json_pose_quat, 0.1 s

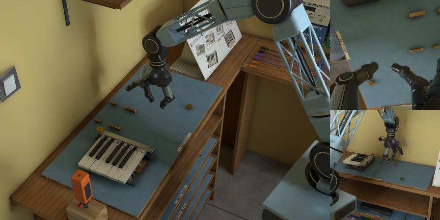R 746 57 112, 2 0 -100, 100 1 2, 33, tips 0 -29 175, 30 125 157, 0 28 178, -30 124 157. Camera -124 1021 1223, 49 -57 -67, -76 -65 0
{"arm": {"position": [0.746, 0.057, 0.112], "rotation": [0.004, 0.702, 0.712, 0.007], "gripper": 0.033, "thumb": [0.000, -0.029, 0.175], "index": [0.030, 0.125, 0.157], "middle": [0.000, 0.028, 0.178], "ring": [-0.030, 0.124, 0.157]}}

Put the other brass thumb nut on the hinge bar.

{"arm": {"position": [0.720, -0.012, 0.106], "rotation": [0.002, 0.792, 0.611, 0.004], "index": [0.030, 0.125, 0.156]}}
